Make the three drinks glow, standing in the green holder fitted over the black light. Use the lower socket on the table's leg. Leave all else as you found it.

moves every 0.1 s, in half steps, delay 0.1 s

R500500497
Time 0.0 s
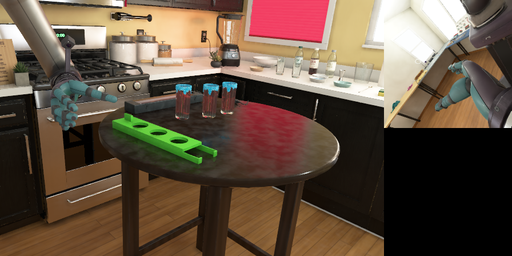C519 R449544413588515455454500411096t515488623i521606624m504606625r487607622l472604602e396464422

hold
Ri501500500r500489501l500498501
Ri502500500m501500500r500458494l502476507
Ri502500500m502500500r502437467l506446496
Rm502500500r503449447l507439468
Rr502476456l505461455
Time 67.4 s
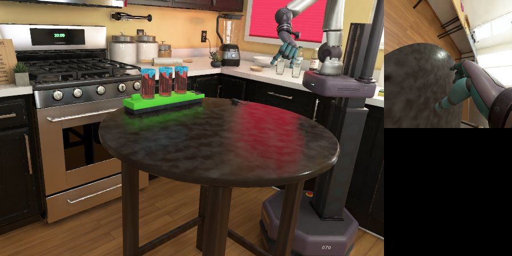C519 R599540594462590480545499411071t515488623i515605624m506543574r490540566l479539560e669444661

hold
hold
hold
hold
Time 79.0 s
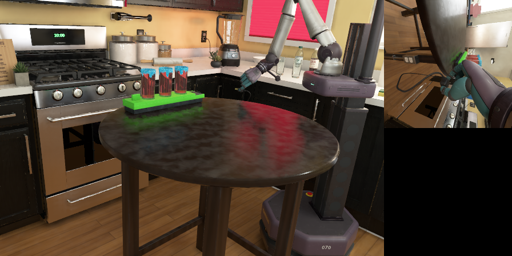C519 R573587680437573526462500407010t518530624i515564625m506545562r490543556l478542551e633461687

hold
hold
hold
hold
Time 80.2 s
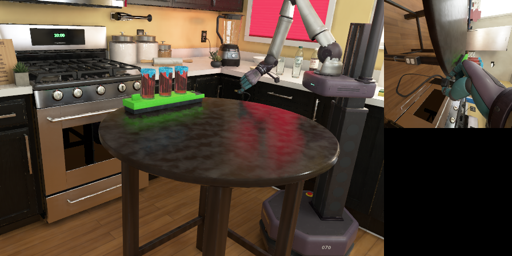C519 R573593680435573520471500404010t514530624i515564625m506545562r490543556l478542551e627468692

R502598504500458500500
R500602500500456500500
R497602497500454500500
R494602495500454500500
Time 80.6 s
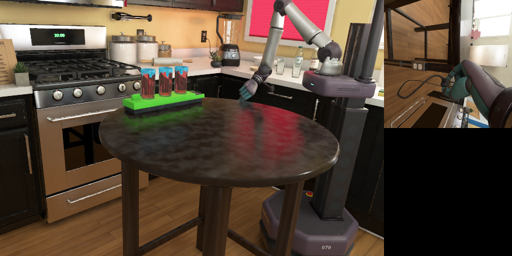C519 R573609680432573504494500400010t514530624i515564625m506545562r490543556l478542551e616484700

R489602491500454500500
R486602488500456500500
R482602484500456500500
R477600480502456501500
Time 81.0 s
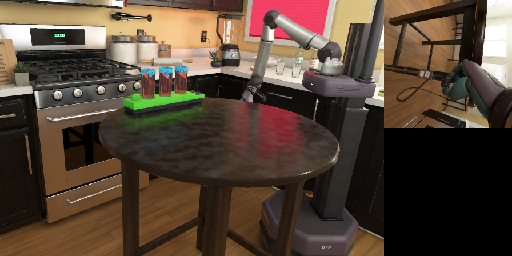C519 R571626678433573486520500402010t514530624i515564625m506545562r490543556l478542551e607502702

R476600476502454501500
R474600475502454501500
R473600474500454500500
R471598475501456498500
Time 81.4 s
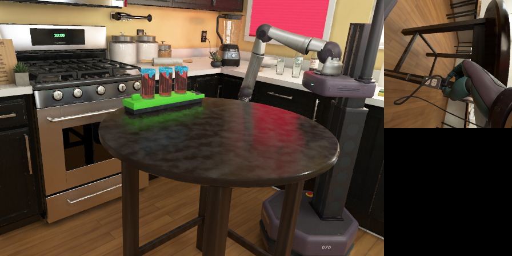C519 R567643673439573469545500411010t514530624i515564625m506545562r490543556l478542551e599521697

R473592476501460498500
R477578480500466500500e488596468
R483558483500474500500e496576480
R491534489e498550487
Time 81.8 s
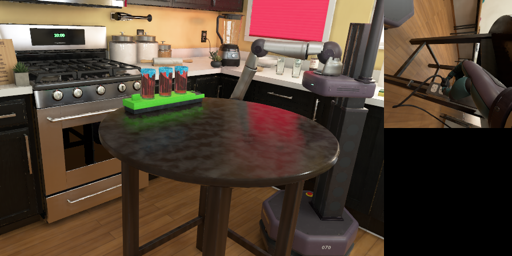C519 R562658669448573456564499423010t514530624i515564625m506545562r490543556l478542551e596538692

Re498522490
R500504500502498501500
hold
hold
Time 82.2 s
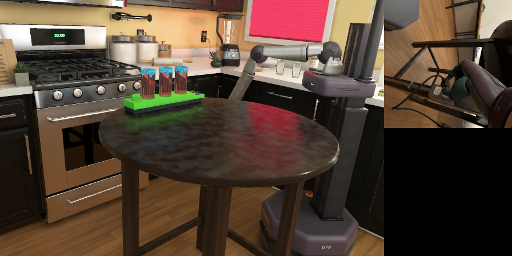C519 R561661668450573454568500426010t514530624i515564625m506545562r490543556l478542551e595541690

hold
R495514493
R488530487500502497500
R480548480
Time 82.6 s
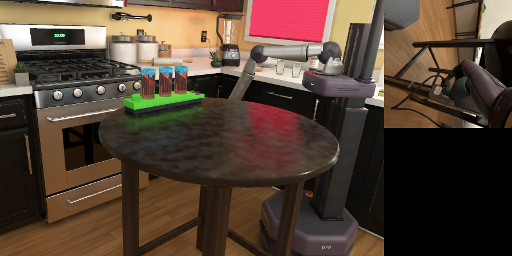C519 R561662668450573454568500426010t514530624i515564625m506545562r490543556l478542551e595543690

R473558476501502496500
R471558472500502497500
R468550470500502497500
R473532474
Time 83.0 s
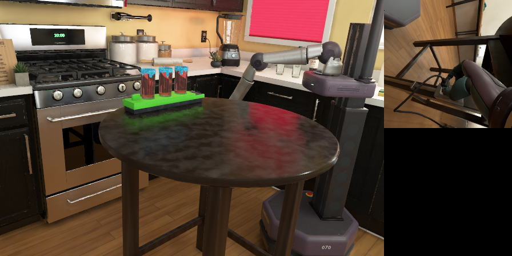C519 R556671664451574454567498426010t514530624i515564625m506545562r490543556l478542551e596555686

R477514477
R482504481
R485500484
R485498484t503525491
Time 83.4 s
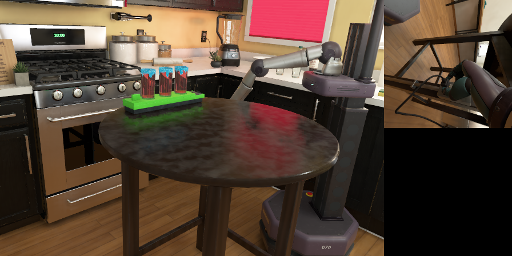C519 R552675660451575454567498425010t514530624i515564625m506545562r490543556l478542551e597559683

R485498484
R483498486
R486498485
R486498485
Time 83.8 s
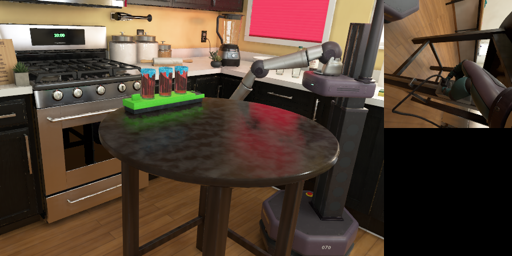C519 R550675658451575455567498425010t514530624i515564625m506545562r490543556l478542551e597560681

R486498485
R488498487
R485498487
hold
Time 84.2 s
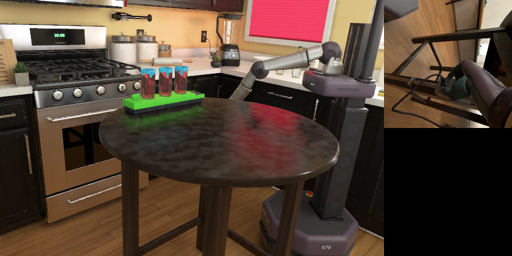C519 R549675657452575455567498425010t516530624i515564625m506545562r490543556l478542551e596561680

R488498489
R498498496
R503498503
R508498507
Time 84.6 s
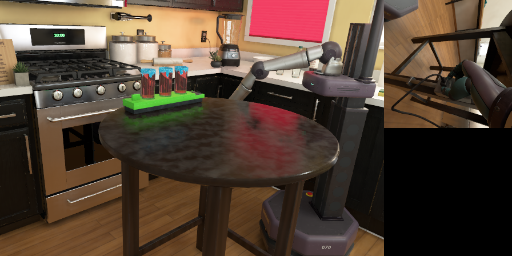C519 R548675656452575455567498426010t516530624i515564625m506545562r490543556l478542551e596561680

R511498509
R511498509
hold
hold
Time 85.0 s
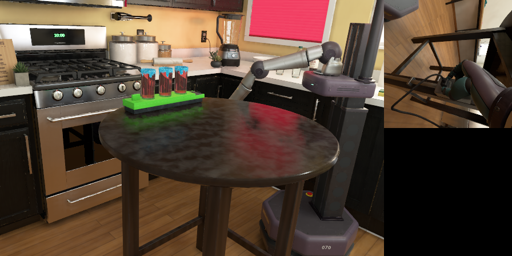C519 R549674657451575454567498425010t515530624i515564625m506545562r490543556l478542551e596560681

R503500500
hold
hold
hold
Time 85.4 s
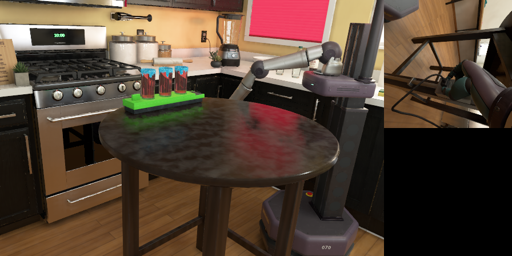C519 R549675658451575454567498425010t515530624i515564625m506545562r490543556l478542551e596560681

hold
hold
R495498496
R489498488t501524491
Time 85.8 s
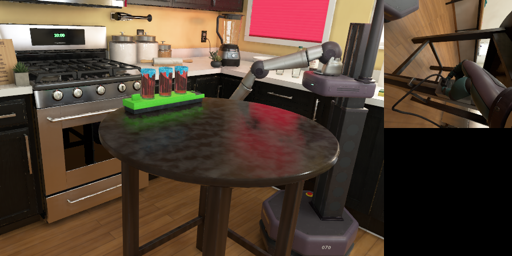C519 R549675658451575455567498425010t515530624i515564625m506545562r490543556l478542551e596560681

R485498484
R485498484
R483498483
R482498481
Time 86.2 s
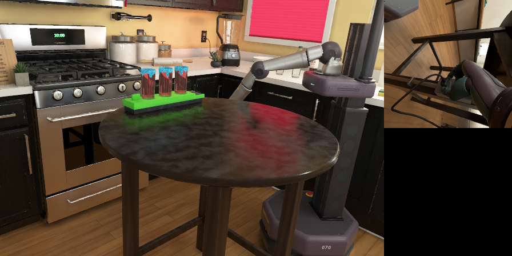C519 R548675656452575455567498425010t516530624i515564625m506545562r490543556l478542551e597561680

hold
Rt502525491
R486498488
hold
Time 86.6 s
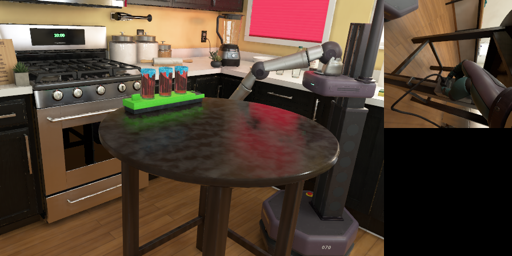C519 R548675656452575455567498426010t517530624i515563625m506545562r490543556l478542551e596561680

hold
hold
R486498485
R483496483
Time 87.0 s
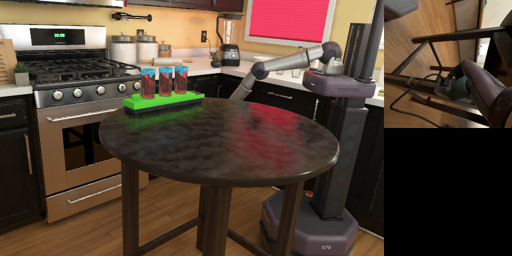C519 R548675656452575455567498426010t517530624i515563625m506545562r490543556l478542551e596561679

R482496481
R482496481
hold
hold
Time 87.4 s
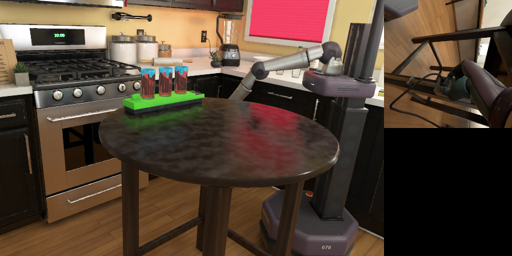C519 R547674656452575455567498426010t519530624i516563625m506545562r490543556l478542551e596561679

hold
R489498488
R497498495
R502500501e504500511
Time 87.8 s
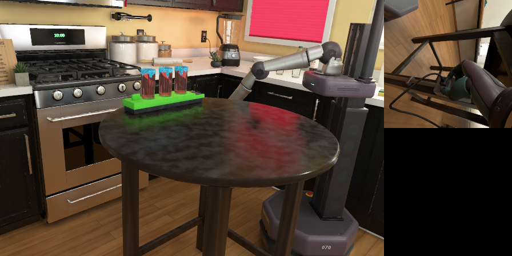C519 R547674656452575455567498426010t519530624i516563625m506545562r490543556l478542551e596561679

R506500505e504500514
R508500507
R510498506
R510498506
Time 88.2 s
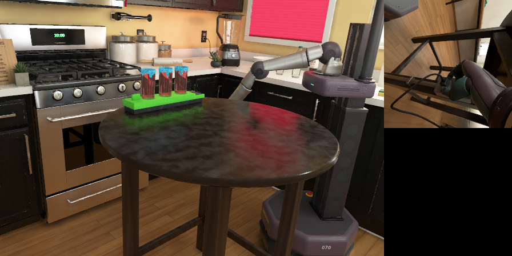C519 R548675656451575454567498426010t517530624i515564625m506545562r490543556l478542551e596560681

hold
hold
Rt503524491
hold
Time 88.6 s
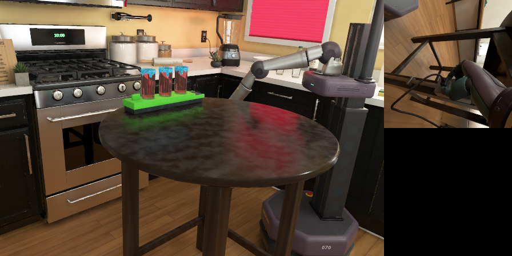C519 R549675656451574454567498425010t516531624i515564625m506545562r490543556l478542551e597560681

hold
R502498504t501512496i502487496
R500498503t500499500i500499500
R499498502t500498500i500502500
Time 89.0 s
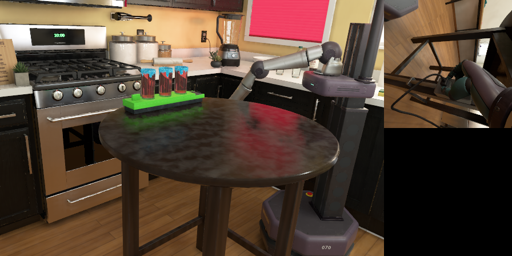C519 R549675656451574454567498425010t516531624i515565625m506545562r490543556l478542551e597560681

R502496504t500496500i500503500
R511486509t500489500i501508499m500500502r500499502l500499501
R524470521t499491500i500508499m500498507r500499504l500499504
R541446535500504500500i500506500m500498507l500499503
